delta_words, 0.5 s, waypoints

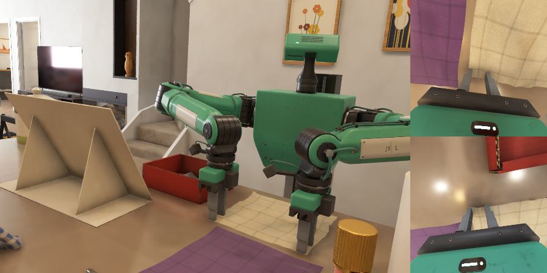R 49 352 791, 0 100 0, 58 0 82, 30. L 232 352 660, 0 100 0, 58 0 81, 31. Base. Camera 1286, 1 20 98, 100 -6 0

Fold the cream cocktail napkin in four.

R right 12 up 29 away 17 tipaway 0 close 2 L right 12 up 28 away 16 tipright 1 close 4 B500500500
